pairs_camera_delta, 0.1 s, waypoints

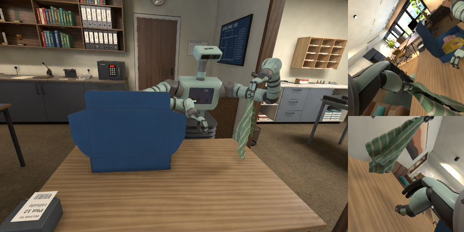R 168 94 960, 17 99 -3, 46 -11 -88, 30, tips 12 18 104, 18 61 106, 3 61 105. L 381 -97 822, -24 96 17, 70 5 72, 0, tips 11 -34 105, 18 -42 105, 4 -39 106. Base. Camera 566, 5 -94 -35

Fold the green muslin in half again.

R: position x=+1 y=+1 z=-1 rotation rx=+0.1 ry=+0.0 rz=+0.1 grip=+1 thumb thumb_x=+0 thumb_y=+0 thumb_z=+0 | L: position x=+0 y=+1 z=-1 rotation rx=+0.1 ry=+0.1 rz=+0.1 thumb thumb_x=+4 thumb_y=-23 thumb_z=-11 index index_x=-2 index_y=+14 index_z=-7 middle middle_x=+0 middle_y=+8 middle_z=-4 | base forward=+0 left=+1 turn_left=+0.0
